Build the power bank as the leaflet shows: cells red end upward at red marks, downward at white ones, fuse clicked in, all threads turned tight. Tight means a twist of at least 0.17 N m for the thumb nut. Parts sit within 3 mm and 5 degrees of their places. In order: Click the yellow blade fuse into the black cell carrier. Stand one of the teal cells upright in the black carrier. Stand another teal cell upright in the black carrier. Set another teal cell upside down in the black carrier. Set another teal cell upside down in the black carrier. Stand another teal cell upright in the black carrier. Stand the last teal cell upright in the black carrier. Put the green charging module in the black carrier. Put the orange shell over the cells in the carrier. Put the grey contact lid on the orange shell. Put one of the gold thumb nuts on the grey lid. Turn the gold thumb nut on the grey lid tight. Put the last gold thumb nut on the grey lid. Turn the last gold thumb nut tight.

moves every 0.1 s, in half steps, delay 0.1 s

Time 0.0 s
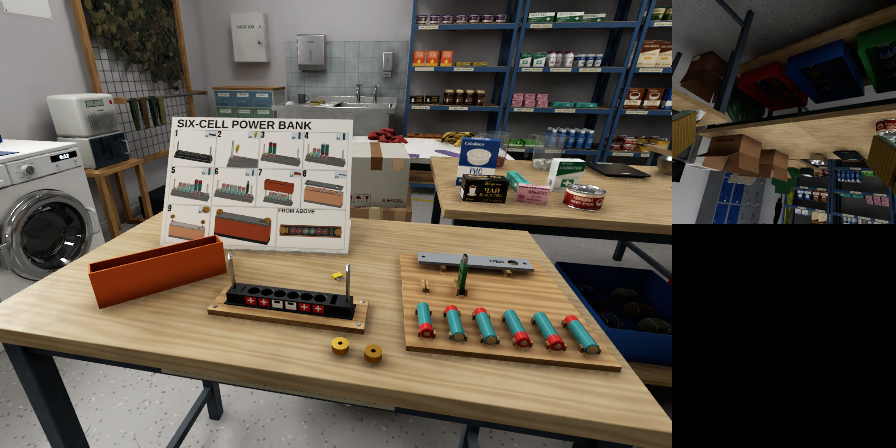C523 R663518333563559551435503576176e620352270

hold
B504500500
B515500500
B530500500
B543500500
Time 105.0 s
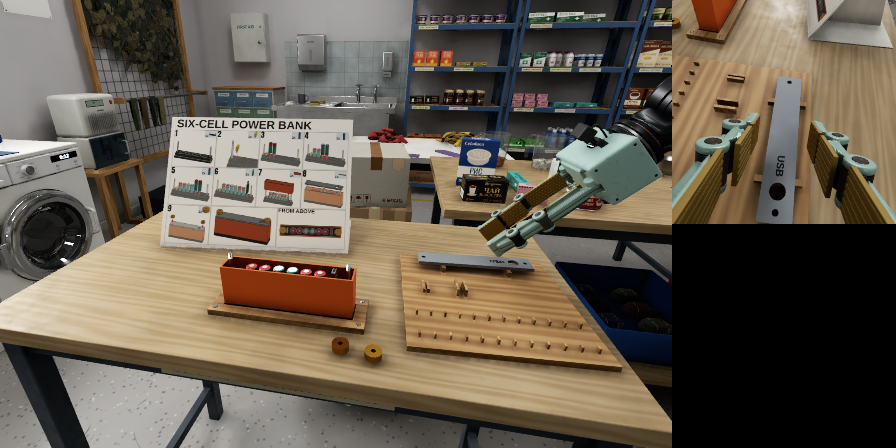C523 R577570399428569508513501599056e634406336

hold
hold
hold
hold
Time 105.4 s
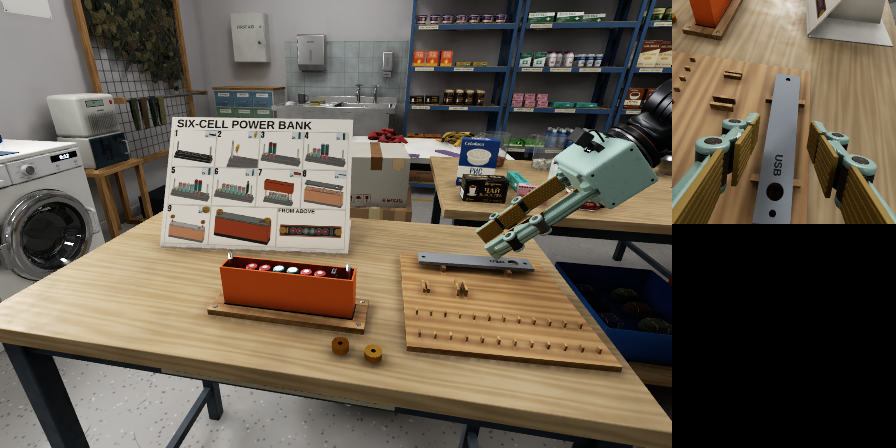C523 R577571400429570510513500599056e633407337

R482518502
R465536504
R463538505
R475524502
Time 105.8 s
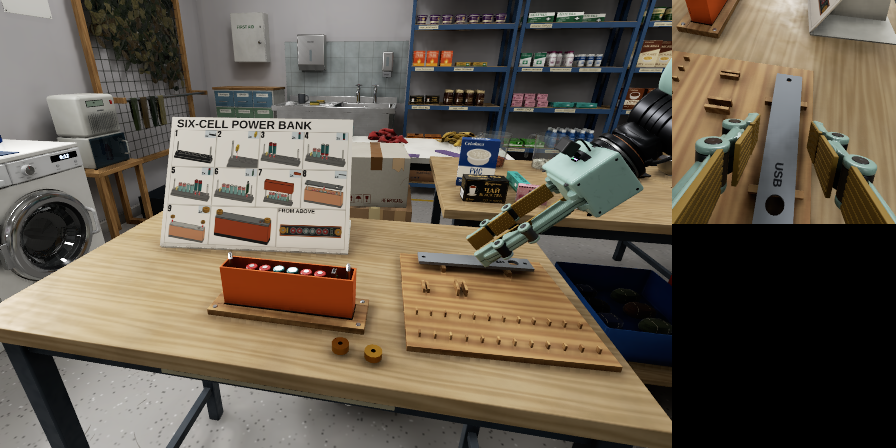C523 R571577400429570509513500599056e629412340

R490510501
R496504501
hold
hold
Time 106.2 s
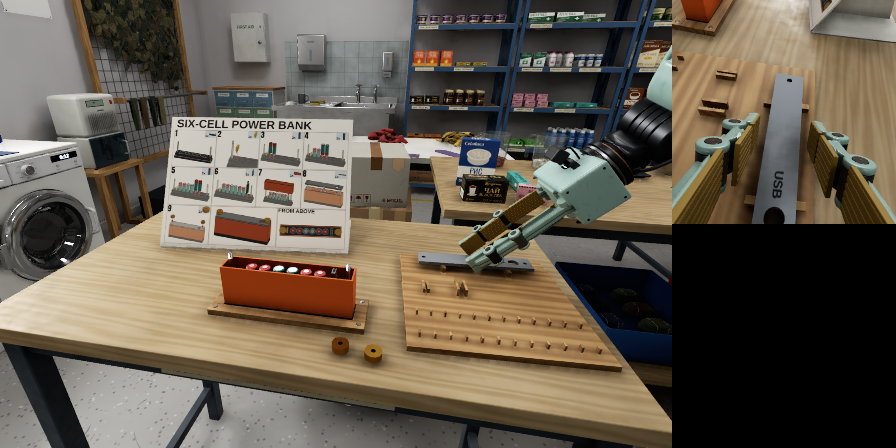C523 R570578400429570510513500599056e628413340

R500500500499500498460
R500500500497500499460
R500500500500500500460
R501500502500500500460
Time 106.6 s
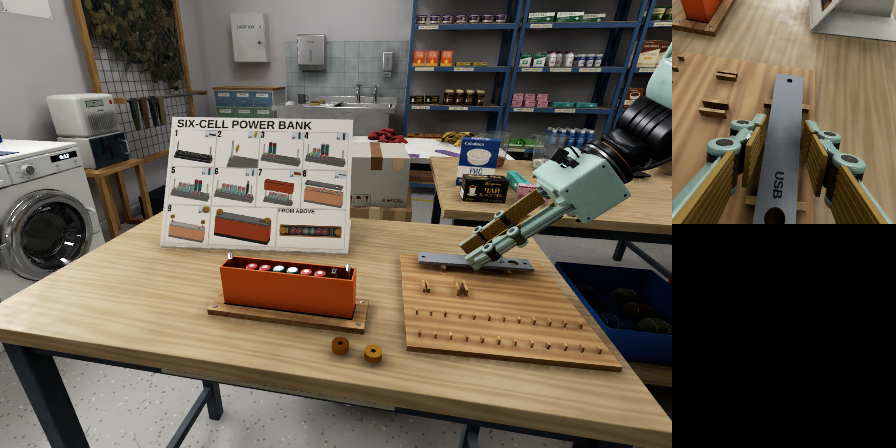C523 R570578400429570509513500599038e628413340

R500500500500500500490
R500502500500500500490
R500500500500500500490
hold
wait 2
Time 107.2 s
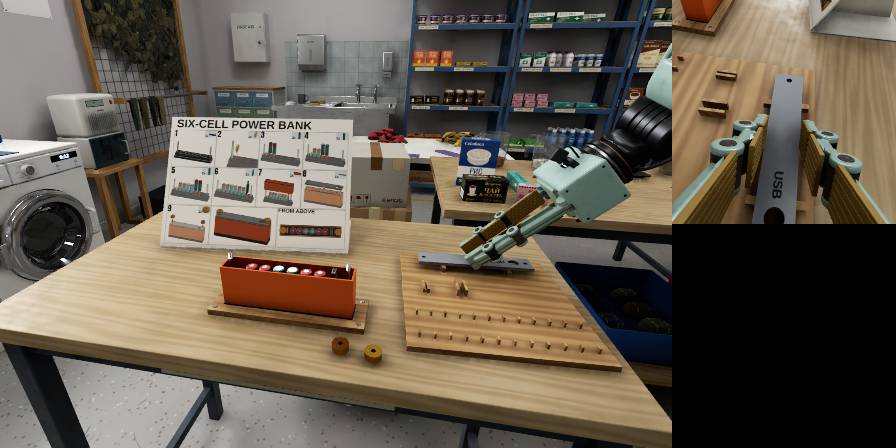C523 R570578400429570509513500599037e628413340

hold
R490474497
R478446493503502501500
R455438480
R431446474
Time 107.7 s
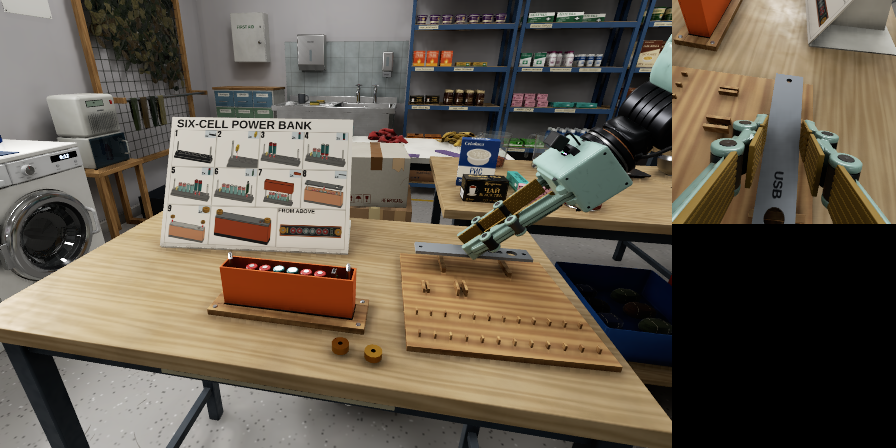C523 R566570399429570511515499599037e626408338

R415456469
R412462468498500501500
R412468468499502503500
R410470468
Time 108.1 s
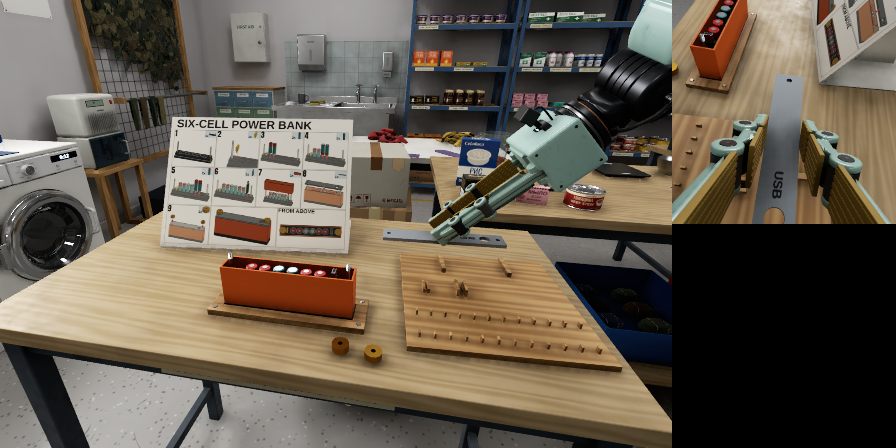C523 R545560392430570512516499599037e610395329

R410472468501502502500
R409476466501504502500
R409478465
R409480466498502501500
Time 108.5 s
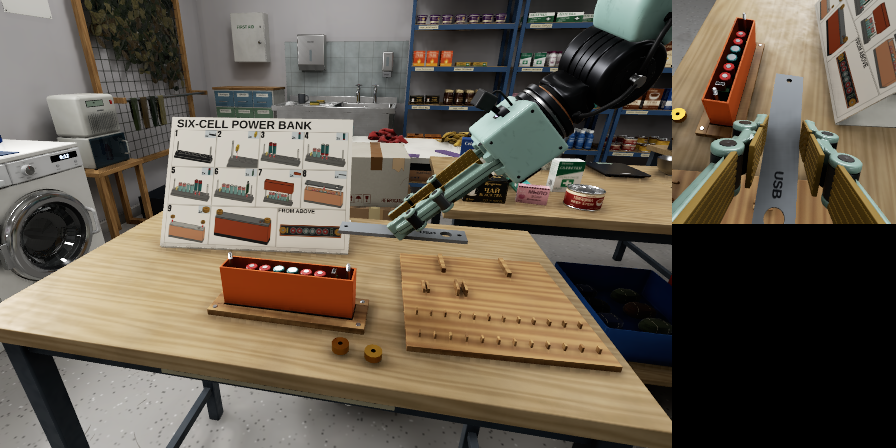C523 R525555384430570514518499598037e595389323

R408482467498502501500
R407484465
R409488465
R409492465
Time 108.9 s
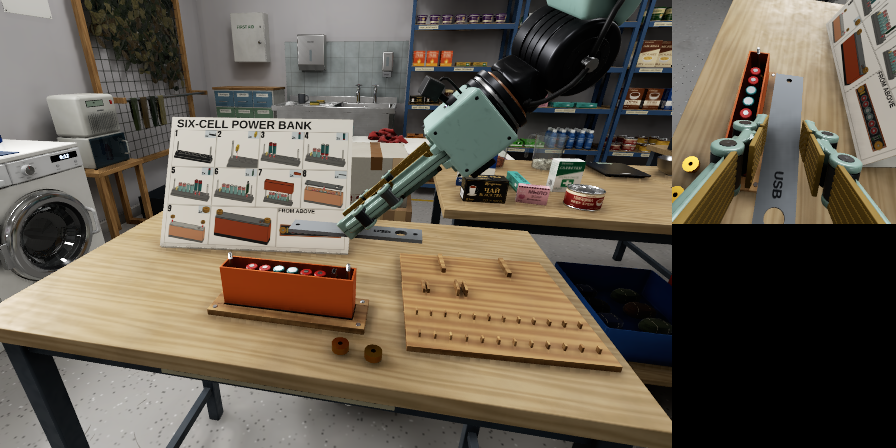C523 R504551377430570514520499598037e580386316

R409500466501498502500
R412508468
R432526476
R456536484
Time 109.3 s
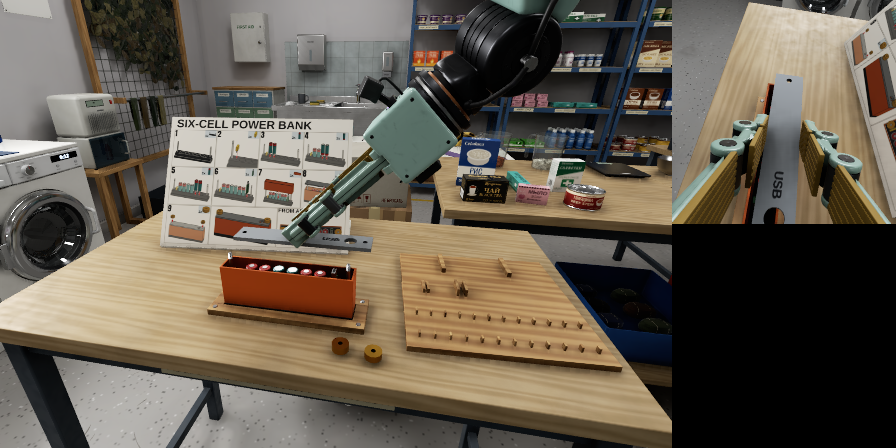C523 R487553371430571514519499598037e570387312

R481524494499500503500
R495508498
hold
hold
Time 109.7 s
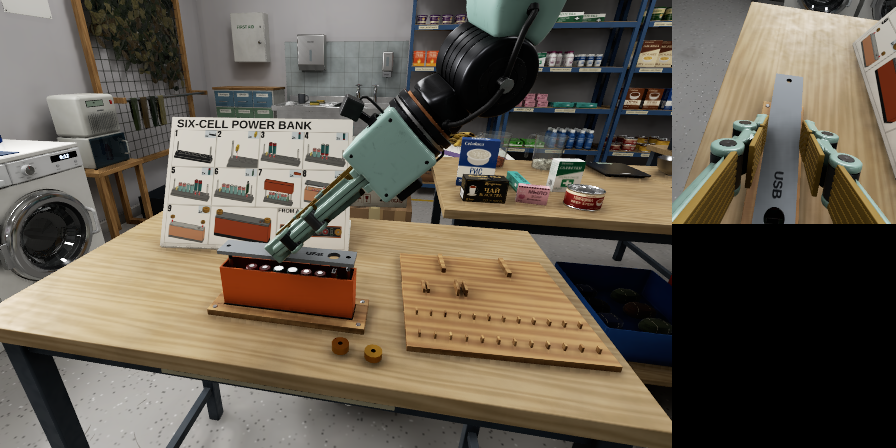C523 R483557369430570513519500598037e565391313

R503508501
R503516501497500499500
R500518500
R500514500
